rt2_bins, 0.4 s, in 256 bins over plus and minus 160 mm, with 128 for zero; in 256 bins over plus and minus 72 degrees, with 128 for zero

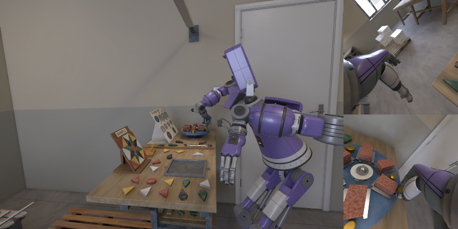R 180 -583 102, 0 0 -100, -76 -64 0, 3, tips 15 34 124, 16 59 126, 6 45 63, -10 43 55. L 415 423 158, 0 0 -100, -64 -77 0, 96, tips 15 12 123, 21 -106 124, 4 -106 125, -13 -107 122. Base. Camera 699 1071 480, -13 -98 -15, -99 14 -5

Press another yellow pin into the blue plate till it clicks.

0 129 127 126 128 128 128 255 128 128 128 128 128 128 128 128 128 128 128 128 128 128 128 128 128 128 0 128 128 128 128 128 128 128 128 128 128 128 128 128 128 128
